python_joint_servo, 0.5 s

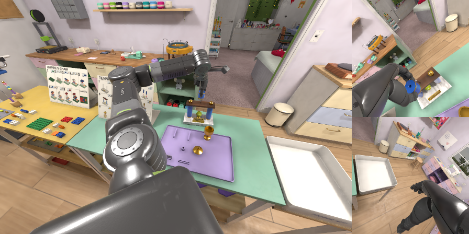R joints 97 50 -62 113 -107 100 -124, 456 -209 381, 0 0 -100, 100 0 0, 96, tips 15 -12 123, 21 106 124, 4 106 125, -13 107 122, -28 104 102. L joints 99 90 -90 104 60 -81 63, 408 563 247, 0 -2 -100, -66 -75 2, 28, tips 15 -24 124, 24 -66 126, 6 -67 125, -10 -43 56, -22 -42 51. Torso joints 336. Base. Head 66 42. Camera 32 78 613, 29 67 -68, 91 -41 -1
right.servo_j([1.694, 0.878, -1.089, 1.971, -1.862, 1.744, -2.156])
right.gripper.move(0.096)
right.move_thumb(0.015, -0.012, 0.123)
right.move_index(0.021, 0.106, 0.124)
right.move_middle(0.004, 0.106, 0.125)
right.move_ring(-0.013, 0.107, 0.122)
right.move_little(-0.028, 0.104, 0.102)
left.servo_j([1.735, 1.574, -1.567, 1.818, 1.055, -1.415, 1.098])
left.gripper.move(0.028)
left.move_thumb(0.015, -0.024, 0.124)
left.move_index(0.024, -0.066, 0.126)
left.move_middle(0.006, -0.067, 0.125)
left.move_ring(-0.010, -0.043, 0.056)
left.move_little(-0.022, -0.042, 0.051)
torso.move(0.336)
base.move(0.000, 0.000, 0.000)
head.move(1.147, 0.738)

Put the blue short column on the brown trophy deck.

right.servo_j([1.694, 0.879, -1.089, 1.970, -1.861, 1.743, -2.157])
left.servo_j([1.708, 1.484, -1.572, 1.666, 1.017, -1.423, 1.161])
left.gripper.move(0.013)
left.move_thumb(0.017, -0.041, 0.120)
left.move_index(0.023, -0.056, 0.123)
left.move_middle(0.006, -0.059, 0.122)
left.move_little(-0.021, -0.042, 0.051)
